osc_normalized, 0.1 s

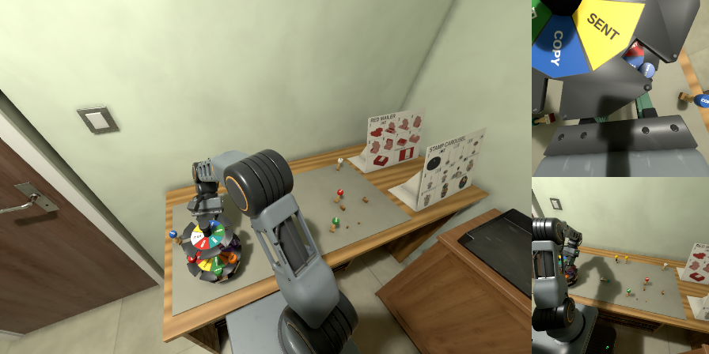R 409 183 138, -62 16 -77, 25 97 0, 38. Base. Camera 18 136 674, 70 -27 -66, -37 -93 0

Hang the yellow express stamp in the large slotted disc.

[0.074, -0.085, 0.032, 0.000, -0.001, 0.119, 0.19, 0.000, 0.000, 0.000]
